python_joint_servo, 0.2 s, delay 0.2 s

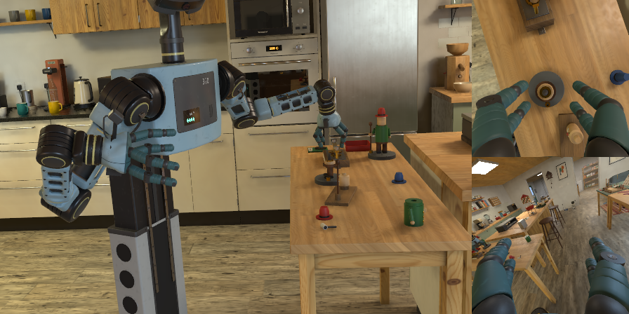R joints -33 15 75 135 -58 88 -121, 286 -363 359, 75 64 -19, 56 -76 -33, 112, tips 19 -66 131, 19 66 131, -19 66 131, -19 -66 131. L joints -34 50 57 90 38 -92 150, 224 729 158, -3 37 -93, 99 10 1, 65, tips 19 41 131, 19 -40 131, -19 -40 131, -19 40 131. Torso joints 810. Base. Camera 953 -1235 599, -49 84 -22, 87 49 -7
right.servo_j([-0.568, 0.257, 1.308, 2.349, -1.020, 1.539, -2.107])
right.gripper.move(0.112)
right.move_thumb(0.019, -0.066, 0.131)
right.move_index(0.019, 0.066, 0.131)
right.move_middle(-0.019, 0.066, 0.131)
right.move_ring(-0.019, -0.066, 0.131)
left.servo_j([-0.593, 0.869, 0.998, 1.574, 0.660, -1.606, 2.614])
left.gripper.move(0.065)
left.move_thumb(0.019, 0.041, 0.131)
left.move_index(0.019, -0.040, 0.131)
left.move_middle(-0.019, -0.040, 0.131)
left.move_ring(-0.019, 0.040, 0.131)
torso.move(0.810)
base.move(0.000, 0.000, 0.000)

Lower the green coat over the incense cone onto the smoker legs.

right.servo_j([-0.568, 0.253, 1.305, 2.348, -1.022, 1.540, -2.112])
left.servo_j([-0.483, 0.969, 0.804, 1.724, 0.736, -1.755, 2.797])
left.move_index(0.019, -0.041, 0.131)
torso.move(0.812)
